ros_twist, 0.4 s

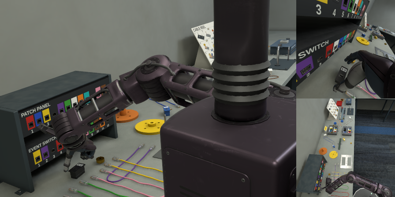R 659 -128 48, 36 11 -93, 29 -96 0, 71, tips 13 -3 104, 20 81 105, 5 81 105, -9 34 55, -18 33 50. Base. Camera -144 347 529, 67 -67 -32, -72 -69 -8

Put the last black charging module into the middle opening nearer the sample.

twist: {linear: {x: 0.000, y: -0.003, z: -0.026}, angular: {x: 0.00, y: 0.00, z: 0.00}}
gripper: {position: 0.047}
thumb: {thumb_x: 0.000, thumb_y: 0.034, thumb_z: 0.000}
index: {index_x: 0.000, index_y: -0.028, index_z: 0.000}
middle: {middle_x: 0.000, middle_y: -0.028, middle_z: 0.000}
ring: {ring_x: 0.000, ring_y: 0.000, ring_z: 0.000}
little: {little_x: 0.000, little_y: 0.000, little_z: 0.000}
cmd_vel: {linear: {x: 0.000, y: 0.000}, angular: {z: 0.000}}
